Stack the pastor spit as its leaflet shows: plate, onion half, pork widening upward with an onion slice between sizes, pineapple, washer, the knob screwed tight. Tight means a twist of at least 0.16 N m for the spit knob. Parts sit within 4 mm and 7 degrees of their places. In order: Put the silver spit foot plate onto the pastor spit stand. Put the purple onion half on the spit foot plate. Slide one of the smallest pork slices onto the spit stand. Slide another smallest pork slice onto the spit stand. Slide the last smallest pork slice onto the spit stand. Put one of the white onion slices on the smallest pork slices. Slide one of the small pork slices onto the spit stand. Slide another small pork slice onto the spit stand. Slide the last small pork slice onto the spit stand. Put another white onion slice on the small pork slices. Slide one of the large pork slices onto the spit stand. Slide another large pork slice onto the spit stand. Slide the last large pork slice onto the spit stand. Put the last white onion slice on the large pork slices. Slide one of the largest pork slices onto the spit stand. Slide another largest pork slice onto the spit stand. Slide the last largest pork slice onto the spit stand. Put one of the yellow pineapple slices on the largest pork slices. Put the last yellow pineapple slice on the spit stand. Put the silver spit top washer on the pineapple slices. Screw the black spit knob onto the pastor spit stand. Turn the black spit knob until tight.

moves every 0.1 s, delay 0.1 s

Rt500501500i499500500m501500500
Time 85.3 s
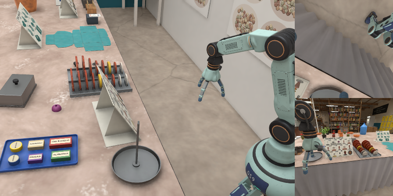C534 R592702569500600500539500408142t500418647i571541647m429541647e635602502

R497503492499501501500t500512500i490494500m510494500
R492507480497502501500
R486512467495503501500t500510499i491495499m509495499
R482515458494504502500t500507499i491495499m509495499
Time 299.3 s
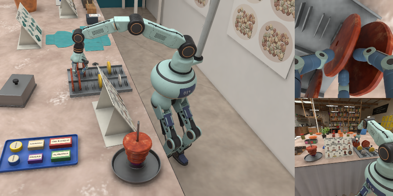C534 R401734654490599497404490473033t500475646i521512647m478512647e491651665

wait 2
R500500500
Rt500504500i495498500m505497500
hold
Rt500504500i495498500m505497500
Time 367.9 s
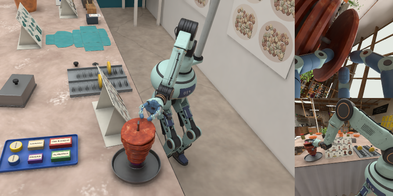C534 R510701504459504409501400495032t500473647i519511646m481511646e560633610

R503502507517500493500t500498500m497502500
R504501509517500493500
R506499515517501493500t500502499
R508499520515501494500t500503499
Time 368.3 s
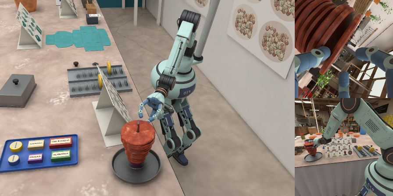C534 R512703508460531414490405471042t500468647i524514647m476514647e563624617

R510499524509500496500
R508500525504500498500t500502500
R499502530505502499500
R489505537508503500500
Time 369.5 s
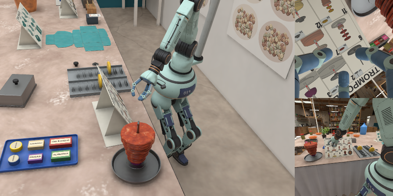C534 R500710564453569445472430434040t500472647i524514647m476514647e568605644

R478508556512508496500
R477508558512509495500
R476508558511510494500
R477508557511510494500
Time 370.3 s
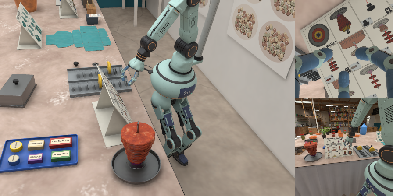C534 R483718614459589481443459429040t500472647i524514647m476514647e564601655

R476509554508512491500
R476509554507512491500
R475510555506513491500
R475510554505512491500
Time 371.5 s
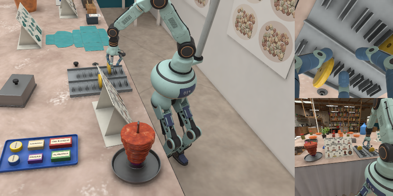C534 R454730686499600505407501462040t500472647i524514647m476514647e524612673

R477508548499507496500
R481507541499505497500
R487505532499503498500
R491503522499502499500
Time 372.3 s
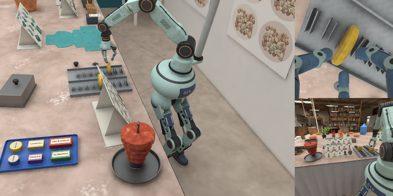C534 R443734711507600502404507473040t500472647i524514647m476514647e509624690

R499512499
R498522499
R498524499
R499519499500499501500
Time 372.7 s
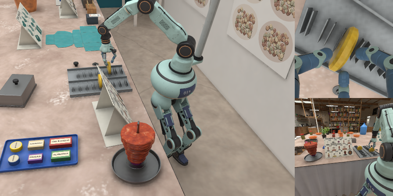C534 R443740711507600502404507473040t500472647i524514647m476514647e506626690

R500511500
hold
hold
hold
Rt500505500i495497500m505497500
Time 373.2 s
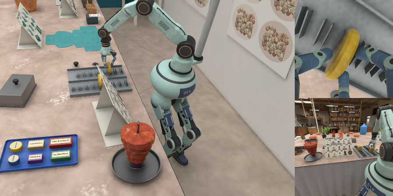C534 R443744711506600502404507472040t500472647i524514647m476514647e504628690

hold
Rt500505500i495497500
Rt500505500i495497500m505497500
Rt500505500i495497500m505497500
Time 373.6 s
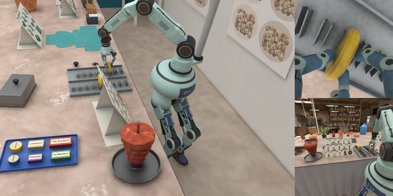C534 R443744711506600502404507472028t500478647i519511647m481511647e505628690

Rt500499500i495497500m505497500
Ri494497499m500500499
Rt500499499i494496499
Ri495496499
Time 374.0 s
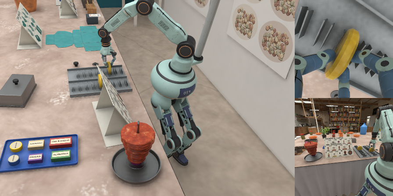C534 R443744711506600502404507472023t500476647i514509647m484510646e504628690

Rt500502499i499499499m501499500
Rt500506498i496497497m506496498
Rt500509497i492495495m510494496
Rt500510496i490493494m510494495
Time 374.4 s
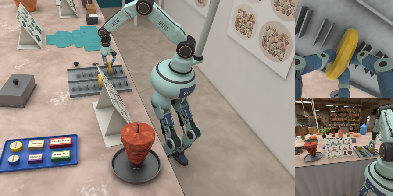C534 R443744711506600502404507472020t500478646i512508646m486509646e504628690

Ri492493495m506495496
R500494500t500510496i494492496m503495498
R500483500i496492497
R502472496
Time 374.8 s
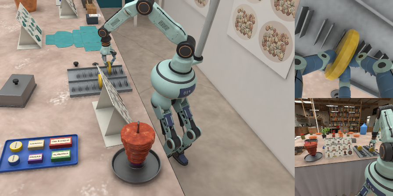C534 R443742711506600502404507472014t500479646i508507645m490507644e505628690

R504462490
R510463478501498503500
R518474462502496506500t500509496i497491496m502495498
R524482451503494507500
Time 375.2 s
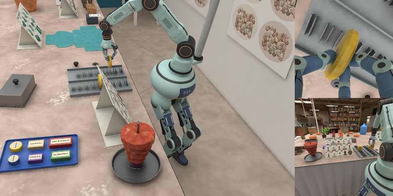C534 R446728704502600503405503470014t500478646i508507645m490507644e513619686

R526485449503493508500
R526486449501492509500
R527487449500492509500t500509497i493494496m505496497
R527487450500492510500
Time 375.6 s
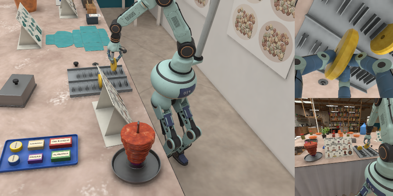C534 R458721678487599507410491458014t500478646i508507645m490507644e535606669

R527487450499490510500
R527487450498489510500
R526487450497489511500
R526487449496489511500t500510496i496493497m503496498
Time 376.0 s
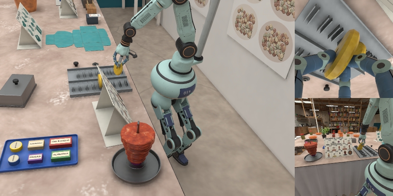C534 R467716658472596503418478447013t500478647i507507644m491507644e550602664

R526488449495488511500
R525488449494488510500
R524487449493488510500
R523487448492487510500
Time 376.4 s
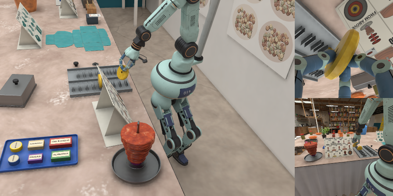C534 R479710632455588489436459435013t500478647i507507645m491507644e570598663

R523487447492487509500
R522487447491488508500i497492496m502495498
R521487447490488508500
R521487445490488508500
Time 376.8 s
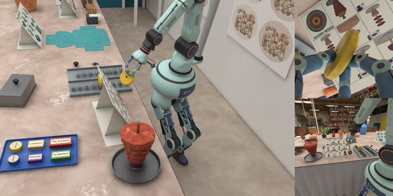C534 R488704609447579469455443431013t500478647i507507644m491507644e576598664

R521487443489489507500
R522487441488489506500
R521487440488490506500
R519487441488490505500
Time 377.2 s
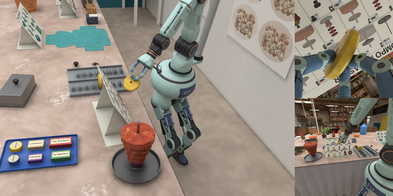C534 R495699587446568451471430435013t500478647i507507644m491507644e577598663

R518487441487491505500
R516488440486492504500
R513488440486492504500
R510488440486493503500i498491497
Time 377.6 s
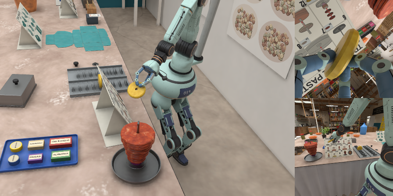C534 R503692558449552431485416448013t500478647i507507644m491507644e573601652

R509488440485494503500
R507490441485494503500
R504490440484495503500
R501492440484495503500
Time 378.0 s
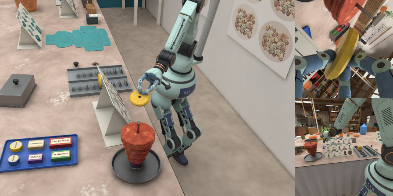C534 R506687534452536420492407464013t500478647i508506644m491507644e570606642

R500494439484495503500t500510496i494495496m504496497
R499497442484496502500
R498501448485497502500
R497503458488497502500
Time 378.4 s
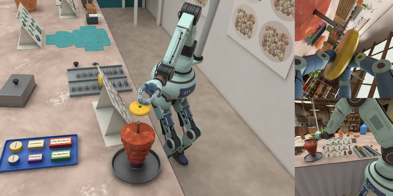C534 R506684509457514411497401486012t500478647i507507644m492507643e564617625

R497505470491497501500
R497504482
R498502493498500500500i496493496m503496498
hold
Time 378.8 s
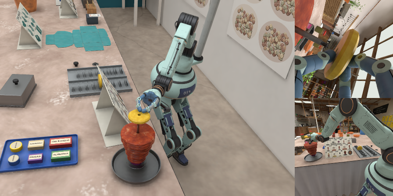C534 R505686497459504409498400496012t500478647i507507644m492507643e560627615

hold
hold
hold
R499500500500500501500
R499502499501500501500
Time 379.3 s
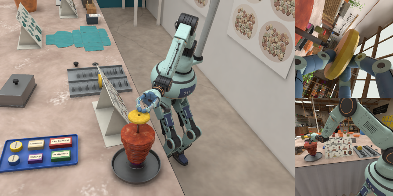C534 R505686497459504409498400497012t500478647i507507644m492507643e560628615

R499504499502500501500
R499505499503500501500
R499505499503500501500
R499505500
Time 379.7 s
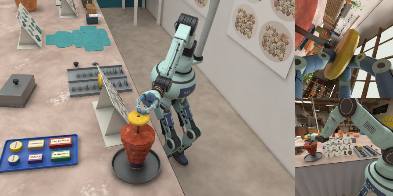C534 R505688497459507409500400493012t500478647i507507644m492507643e560629614

R499505500
R500505500i497493497
R500505500
R500506500
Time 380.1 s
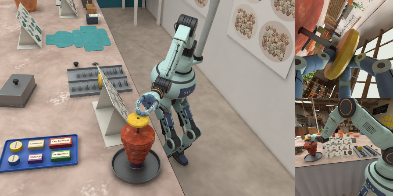C534 R505690497459507409500400492012t500478647i507507644m492507643e559630613

R500506500
R500505500
R500505500
R500504500
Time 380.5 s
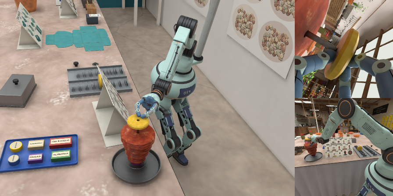C534 R504693496459507409500400492012t500478647i507507644m492507643e559631612

hold
R500499500
hold
Ri497492497m503495498
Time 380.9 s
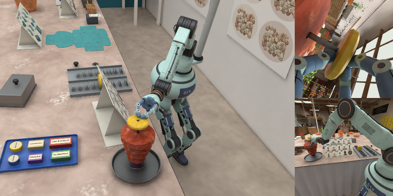C534 R505693496459507409500400492012t500478647i507507644m492507643e559631612

R500500500
hold
hold
R500499500
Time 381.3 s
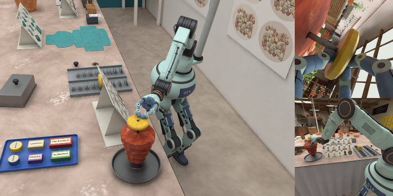C534 R505693496459507409500400492012t500478647i507507644m492507644e559631612

R500498500
R500498500
Ri494495496m503496497
hold
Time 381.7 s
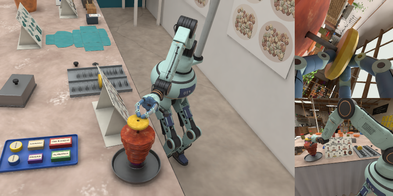C534 R505692496459507409500400492012t500478647i508507644m492507644e559631612

hold
R501499501500500499500
R501499501499500498500
R501499501499500498500
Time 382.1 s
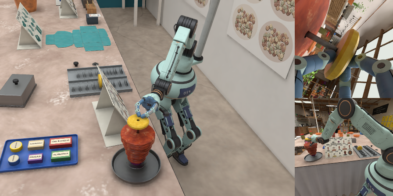C534 R505692497459507409499400492012t500478647i507507644m492507643e559631613

Ri496493497m503496498
R500501500
R500504500
R500504500
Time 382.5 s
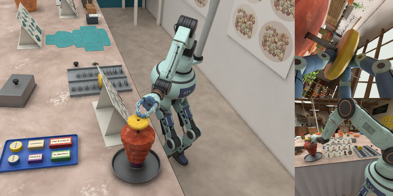C534 R505692497459507409497400493012t500478647i507507644m492507643e559631613

hold
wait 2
R500501500501500500500
R500503500503500499500
R500503499504500499500
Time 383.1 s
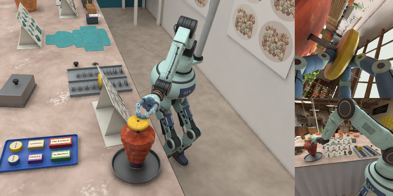C534 R505694497459508409497400492012t500478647i507507644m492507643e559631612

R500502499504500500500
hold
hold
R501503500508500497500t500507497i497495497m503497498
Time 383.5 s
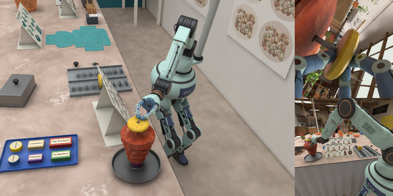C534 R505695496459513410497401487012t500478647i507507644m492507643e559630613

R501506499515500494500t500502499i499498499m501499499
R500506499517501493500t500499500i501501500m499501500
R500507501516501493500t500497500i503502500m497502500
R502506505511500495500t500496499i505503500m495503500
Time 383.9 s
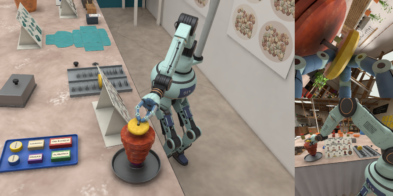C534 R505698496461534415488406468015t500476647i507508644m491508643e560627615

R504503508505500498500t500492499i514506501m488505502
R505501510502500499500t500493500i514505502m488505503
R505501511t500495500
R505501514t500498500m495502502
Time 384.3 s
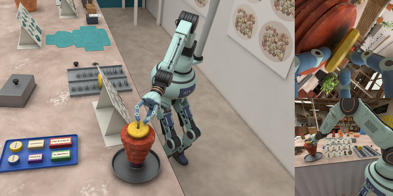C534 R507700499462542418485409461035t500468646i518512645m482512645e561625617

R507500516i503501501m497501501
R509500519t500504500
R508500524501500500500t500506500
R498502532505502499500
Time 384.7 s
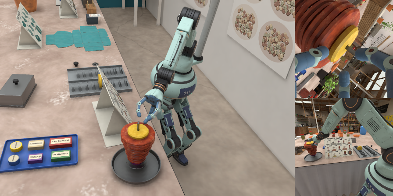C534 R510700506462542418485409461042t500467646i524514647m477514647e563621621

R487502541510505498500
R479503549513507497500
R475504554513508496500
R474504556513508496500
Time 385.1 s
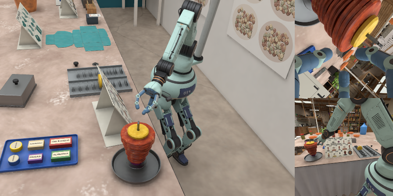C534 R506701524459553426479415451040t500472646i524514647m476514647e565614630

R474505557513508496500
R475505557513508495500
R475506557513509495500
R475505558512508495500
